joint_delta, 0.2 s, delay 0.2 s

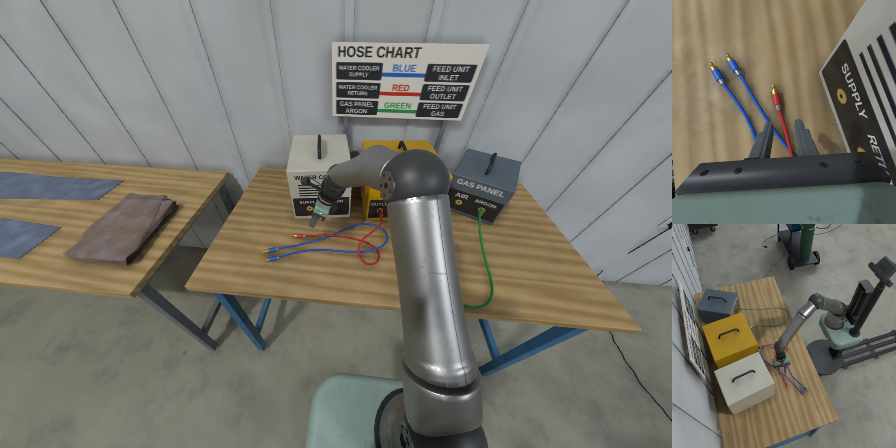R joints -13 41 11 86 21 44 -78, 597 301 932, 4 42 -91, 100 -9 0, 30. Torso joints 502. Camera 13 158 1516, 70 7 -71, 10 -99 0

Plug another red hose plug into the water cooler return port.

R491532522467483522460500
